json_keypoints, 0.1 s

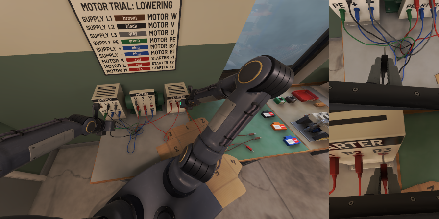R 404 -442 134, 45 -20 -87, -41 -91 0, 11. L 452 49 210, 39 -27 -88, -56 -83 0, 11. Base. Head -31 52. Camera 37 -41 749, 53 -32 -78, -52 -85 0
{"right": {"points": [350.2, -418.3, 238.3, 410.1, -427.5, 133.6, 397.4, -456.1, 133.5]}, "left": {"points": [405.1, 81.5, 315.6, 443.3, 36.4, 210.0, 460.7, 62.3, 209.8]}, "base": [0.0, 0.0, 0.000], "head": [-0.550, 0.899]}

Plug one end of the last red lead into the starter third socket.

{"right": {"points": [359.1, -422.8, 238.2, 417.0, -437.2, 133.6, 408.8, -455.7, 133.6]}, "left": {"points": [405.2, 81.4, 315.6, 446.6, 40.9, 209.9, 457.7, 57.5, 209.9]}, "base": [0.0, 0.1, 0.000]}
